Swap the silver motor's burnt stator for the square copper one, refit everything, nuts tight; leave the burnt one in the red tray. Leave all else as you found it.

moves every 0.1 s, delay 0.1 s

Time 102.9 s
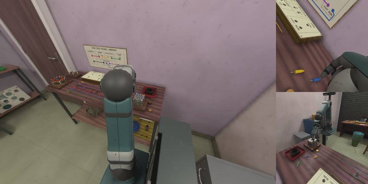C539 R481633420500600500501500600033t515514625i516579625m506544575e484540310 E428539

R491541505t500509500i500495500
R496537502t500502500i500497500
R498530500501500500500t500502500
R499523499t500500499i500497500m500500499
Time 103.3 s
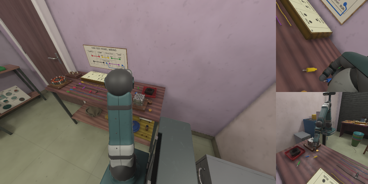C539 R480647421500600500500500600025t515519625i516574625m506544575e483544319 E428539

R500512500t500508499i500490499m500500498
R500504500t500504499i500496499m500500499
Rt500500501i500502500m500500501
Rt500497501m500500501
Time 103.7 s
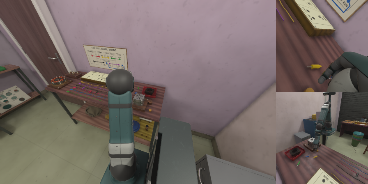C539 R480650421500600500500500600019t515523624i516569625m506544574e483545321 E428539

R500501500
R500508500
R500516500
R500518500
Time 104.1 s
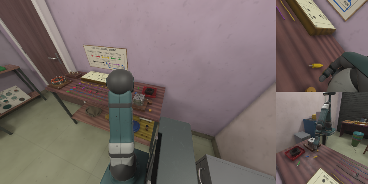C539 R480654421500600500500500600023t515521625i516573625m506544574e483546323 E428539

R500515500
R500508500
hold
hold
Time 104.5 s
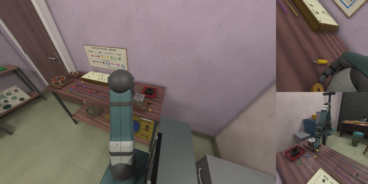C539 R480658421500600500500500600023t515521625i516573625m506544574e483547325 E428539

Rt500507500i500496500
hold
Ri500496500
Rt500506500i500496500
Rt500505500i500496500
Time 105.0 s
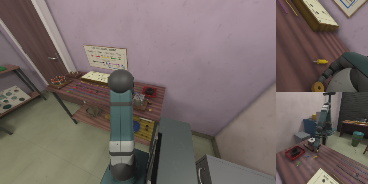C539 R480658421500600500500500600013t515528625i516569625m506543574e483547325 E428539

Rt500505500i500496500
Rt500501500i500499500
Rt500505498i500495499m500500499
Rt501509497i501491498m500500497
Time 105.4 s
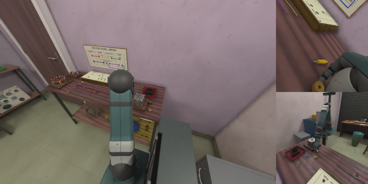C539 R480658421500600500500500600010t515530625i516567626m506543574e483547325 E428539

Rt501510497i501490497
R500498500i501490497m500500497
R500489500t500510497i501489497m500500497
R500478500m500500497
